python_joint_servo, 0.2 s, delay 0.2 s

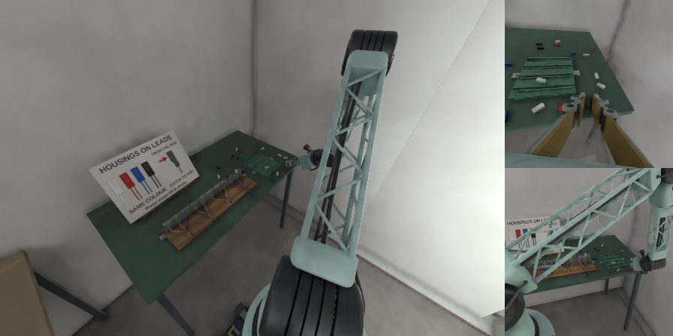R joints 73 60 109 114 45 -166, 490 -764 29, 74 -22 -64, -28 -96 0, 19. Torso joints 181. Camera 35 145 820, 49 -58 -64, -76 -64 0
arm.servo_j([1.274, 1.043, 1.896, 1.991, 0.779, -2.903])
arm.gripper.move(0.019)
torso.move(0.181)

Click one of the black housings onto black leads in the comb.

arm.servo_j([1.274, 1.045, 1.895, 1.991, 0.780, -2.904])
arm.gripper.move(0.002)
